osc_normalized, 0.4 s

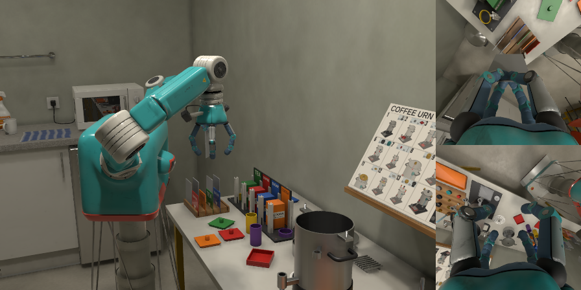R 312 -392 478, 0 0 -100, 0 100 0, 60, tips 0 -37 123, 36 0 123, 0 36 123, -36 0 123. L 280 420 359, 0 5 -100, 34 -94 -5, 1, tips 0 7 121, 7 0 122, 0 -7 122, -7 0 122. Base. Camera 336 -1559 784, -1 97 -24, 100 0 -2

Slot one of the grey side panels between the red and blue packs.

[0.000, 0.000, 0.000, 0.000, 0.000, 0.000, 0.06, 0.000, 0.000, 0.000, 0.000, 0.000, 0.000, 0.000, 0.000, 0.000, 0.000, 0.000, 0.000, 0.294, -0.209, 0.181, 0.011, -0.017, -0.437, 1.00, 0.000, 0.000, 0.000, 0.000, 0.000, 0.000, 0.000, 0.000, 0.000, 0.000, 0.000, 0.000, 0.000, 0.000, 0.000]
